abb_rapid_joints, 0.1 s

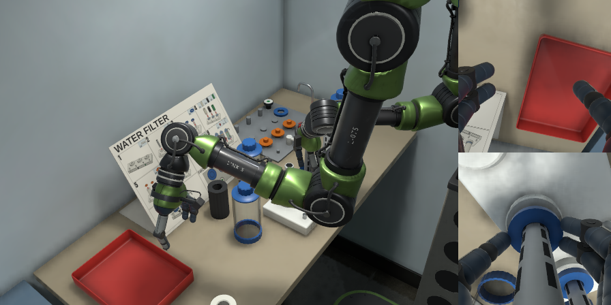R joints -42 -14 109 -36 -80 -111, 355 -56 879, -2 1 -100, -90 43 2, 49, tips 0 -33 145, 12 34 146, -12 32 147. L joints 20 2 109 -38 -100 -110, 432 410 970, 1 -4 -100, -16 99 -4, 79, tips 0 49 146, 12 -48 147, -12 -48 147. Torso joints 744. Base. Camera -190 897 1774, 53 -59 -60, -77 -63 -6
T_ROB_R: MoveAbsJ [-42.2,-14.3,109.0,-36.3,-79.9,-110.8], vmax, fine, tool0;
T_ROB_R: g_MoveTo 48.5;
T_ROB_R: Set_thumb [0.0,-32.8,144.9];
T_ROB_R: Set_index [11.5,33.7,146.3];
T_ROB_R: Set_middle [-11.5,31.9,146.6];
T_ROB_L: MoveAbsJ [19.5,1.7,108.8,-37.7,-100.1,-110.3], vmax, fine, tool0;
T_ROB_L: g_MoveTo 79.3;
T_ROB_L: Set_thumb [0.0,48.5,145.7];
T_ROB_L: Set_index [11.5,-47.9,146.8];
T_ROB_L: Set_middle [-11.5,-47.9,146.8];
Set_torso [744.0];
Set_base [0.0,0.0,0.0];

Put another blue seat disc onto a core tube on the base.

T_ROB_R: MoveAbsJ [-42.2,-14.5,109.1,-36.3,-79.8,-110.7], vmax, fine, tool0;
T_ROB_R: g_MoveTo 33.9;
T_ROB_R: Set_thumb [0.0,-26.6,144.0];
T_ROB_R: Set_index [11.5,29.0,145.8];
T_ROB_R: Set_middle [-11.5,25.9,146.0];
T_ROB_L: g_MoveTo 79.5;
T_ROB_L: Set_thumb [0.0,48.8,145.7];
T_ROB_L: Set_index [11.5,-48.0,147.0];
T_ROB_L: Set_middle [-11.5,-48.0,147.0];
Set_base [0.1,0.0,0.0];
